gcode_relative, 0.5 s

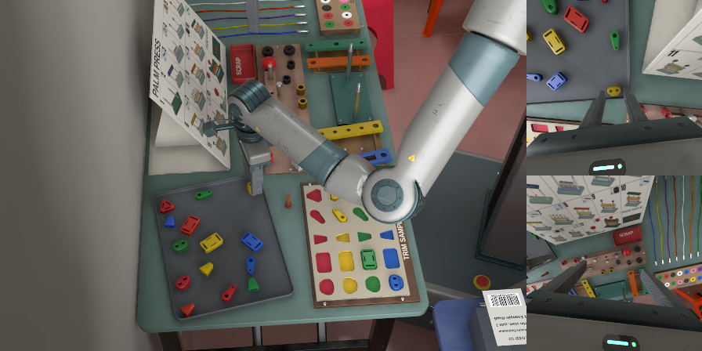R 596 85 977, 0 0 -100, 0 -100 0, 128. L 514 410 760, 0 1 -100, 60 -80 -1, 42. Camera 170 1288 2029, 21 -57 -80, -95 -32 -2

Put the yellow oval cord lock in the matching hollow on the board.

T2 G91 G1 X-0.1 Y0.0 Z-2.9
